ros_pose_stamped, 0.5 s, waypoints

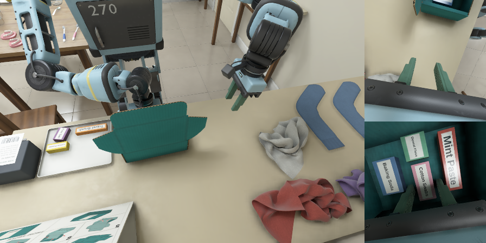R 450 32 24, 27 1 -96, 2 -100 -1, 47. L 518 305 194, -2 -17 -99, -100 1 2, 40. Base. Camera 869 43 627, -57 16 -80, 24 97 2
right_pose: {position: {x: 0.4498, y: 0.0323, z: 0.0235}, orientation: {x: -0.991, y: -0.008, z: -0.134, w: 0.005}}
right_gripper: {position: 0.0468}
left_pose: {position: {x: 0.5181, y: 0.3053, z: 0.1937}, orientation: {x: 0.701, y: -0.708, z: 0.053, w: 0.068}}
left_gripper: {position: 0.0401}
base: {forward: 0.0000, left: 0.0000, turn_left: 0.000}

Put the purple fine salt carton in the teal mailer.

right_pose: {position: {x: 0.4490, y: 0.0312, z: 0.0901}, orientation: {x: -0.991, y: -0.008, z: -0.134, w: 0.006}}
left_pose: {position: {x: 0.5181, y: 0.3054, z: 0.1935}, orientation: {x: 0.701, y: -0.708, z: 0.053, w: 0.068}}
base: {forward: 0.0000, left: 0.0001, turn_left: 0.000}
